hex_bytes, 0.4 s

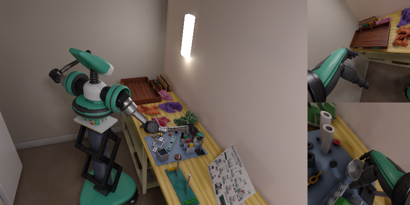R 410 1179 1346, 1 100 0, 83 0 55, 62, tips 15 -6 124, 15 99 125, 6 44 75, -10 40 67, -21 39 60. L -469 794 1835, 0 100 0, -50 0 -87, 96, tips 15 12 123, 21 -106 124, 4 -106 125, -13 -107 122, -28 -104 102. Base. Camera 2044, 2 52 86, 100 -4 0

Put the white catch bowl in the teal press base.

80080080080080080083E802872801801782801800800800800800800800800800800800800800800800000800800800800800800800800800800800800800800800800800800
